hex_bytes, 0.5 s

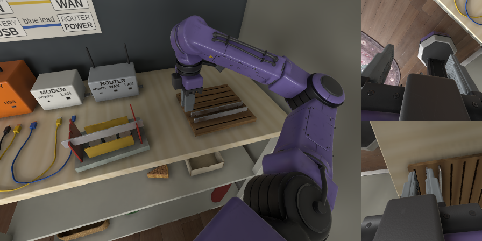R 21 366 424, -1 100 0, -33 0 94, 18. L -529 222 63, 0 100 0, 74 0 67, 94. Base. Head -42 46. Camera 486, 0 72 70, 100 0 0

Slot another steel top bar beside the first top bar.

2FD83F9F3802803847D02800800800800800800000800800800800800
